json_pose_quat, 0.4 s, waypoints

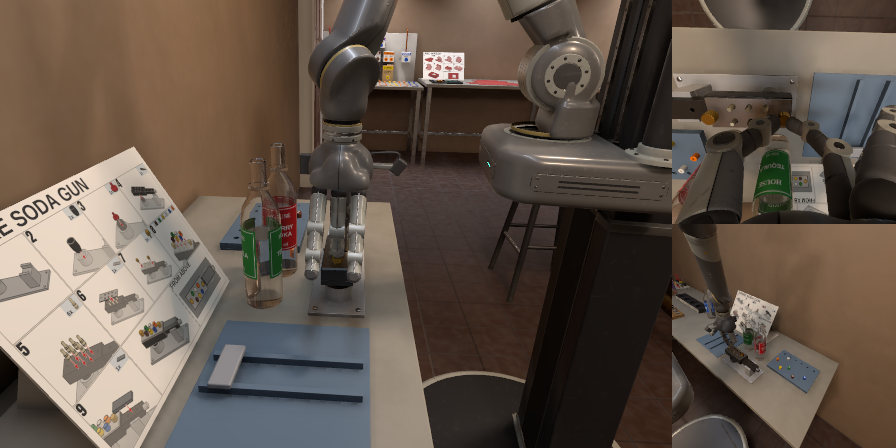R 406 200 127, 0 1 -100, -10 100 1, 6, tips 0 -17 176, 30 123 159, 0 12 177, -30 123 159. Base. Camera 298 879 451, 15 -91 -39, -98 -17 2
{"arm": {"position": [0.406, 0.200, 0.127], "rotation": [0.002, -0.048, 0.999, 0.003], "gripper": 0.006, "thumb": [0.000, -0.017, 0.176], "index": [0.030, 0.123, 0.159], "middle": [0.000, 0.012, 0.177], "ring": [-0.030, 0.123, 0.159]}, "base": [0.000, 0.000, 0.000]}

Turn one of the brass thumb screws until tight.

{"arm": {"position": [0.407, 0.199, 0.127], "rotation": [0.002, 0.339, 0.941, 0.000], "gripper": 0.013, "thumb": [0.000, -0.016, 0.176], "index": [0.030, 0.125, 0.157], "middle": [0.000, 0.020, 0.181], "ring": [-0.030, 0.126, 0.157]}}
